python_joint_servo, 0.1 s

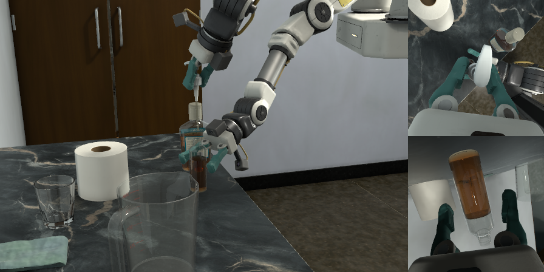R joints -39 106 18 33 -19 -23 -5, 519 304 66, 59 70 -41, -77 64 0, 72. L joints 20 42 -9 101 62 40 64, 520 304 242, 41 -34 -84, -64 -77 0, 21. Torso joints 757. Camera 419 1305 417, 8 -96 -28, -100 -8 -2
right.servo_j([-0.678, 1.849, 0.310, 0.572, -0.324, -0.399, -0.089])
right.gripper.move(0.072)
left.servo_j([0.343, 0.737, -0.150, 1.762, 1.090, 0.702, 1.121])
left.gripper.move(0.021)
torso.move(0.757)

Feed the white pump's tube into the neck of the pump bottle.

right.servo_j([-0.682, 1.863, 0.311, 0.545, -0.336, -0.389, -0.079])
left.servo_j([0.349, 0.748, -0.144, 1.760, 1.097, 0.696, 1.109])
left.gripper.move(0.000)
